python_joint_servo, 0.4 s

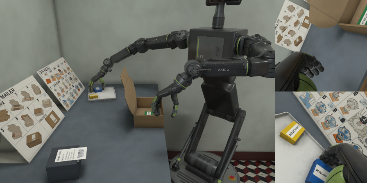R joints 48 77 -86 37 147 -31 -47, 379 -752 21, 0 1 -100, 93 -37 0, 72, tips 15 3 124, 21 90 125, 4 90 125, -13 91 122, -27 90 109. L joints 86 32 -90 83 86 -50 -25, 592 81 183, 25 14 -96, -34 94 5, 50, tips 15 -14 124, 21 -79 125, 4 -79 125, -12 -80 121, -27 -82 109. Torso joints 455. Base. Camera 1247 587 605, -65 -67 -36, -71 70 -2
right.servo_j([0.842, 1.340, -1.507, 0.647, 2.560, -0.534, -0.824])
right.gripper.move(0.072)
right.move_thumb(0.015, 0.003, 0.124)
right.move_index(0.021, 0.090, 0.125)
right.move_middle(0.004, 0.090, 0.125)
right.move_ring(-0.013, 0.091, 0.122)
right.move_little(-0.027, 0.090, 0.109)
left.servo_j([1.507, 0.563, -1.576, 1.441, 1.499, -0.875, -0.442])
left.gripper.move(0.050)
left.move_thumb(0.015, -0.014, 0.124)
left.move_index(0.021, -0.079, 0.125)
left.move_middle(0.004, -0.079, 0.125)
left.move_ring(-0.012, -0.080, 0.121)
left.move_little(-0.027, -0.082, 0.109)
torso.move(0.455)
base.move(0.000, 0.000, 0.000)

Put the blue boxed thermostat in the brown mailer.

right.servo_j([0.843, 1.341, -1.508, 0.647, 2.559, -0.533, -0.822])
right.gripper.move(0.055)
right.move_thumb(0.015, 0.011, 0.124)
right.move_index(0.021, 0.080, 0.125)
right.move_middle(0.004, 0.081, 0.125)
right.move_ring(-0.013, 0.082, 0.122)
right.move_little(-0.028, 0.086, 0.109)
left.move_index(0.021, -0.079, 0.126)
